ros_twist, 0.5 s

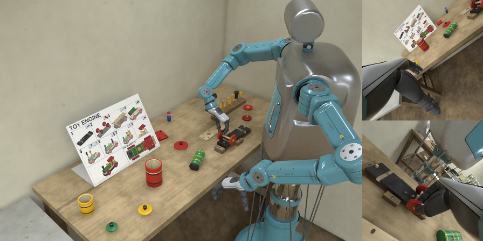R 327 -220 82, -2 2 -100, -80 60 3, 7, tips 15 36 125, 21 57 126, 5 58 125. L 285 376 175, 1 0 -100, -89 45 -1, 96, tips 15 12 123, 21 -106 124, 4 -106 125. Base. Camera 348 1304 1092, 10 -84 -53, -99 -12 -1

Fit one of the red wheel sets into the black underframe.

right_twist: {linear: {x: 0.000, y: 0.000, z: -0.041}, angular: {x: 0.00, y: 0.00, z: 0.00}}
right_gripper: {position: 0.000}
right_thumb: {thumb_x: 0.003, thumb_y: 0.002, thumb_z: 0.000}
right_index: {index_x: 0.000, index_y: 0.000, index_z: 0.000}
right_middle: {middle_x: 0.000, middle_y: 0.000, middle_z: 0.000}
left_twist: {linear: {x: 0.000, y: 0.000, z: 0.000}, angular: {x: 0.00, y: 0.00, z: 0.00}}
left_gripper: {position: 0.096}
left_thumb: {thumb_x: 0.000, thumb_y: 0.000, thumb_z: 0.000}
left_index: {index_x: 0.000, index_y: 0.000, index_z: 0.000}
left_middle: {middle_x: 0.000, middle_y: 0.000, middle_z: 0.000}
cmd_vel: {linear: {x: 0.000, y: 0.000}, angular: {z: 0.000}}
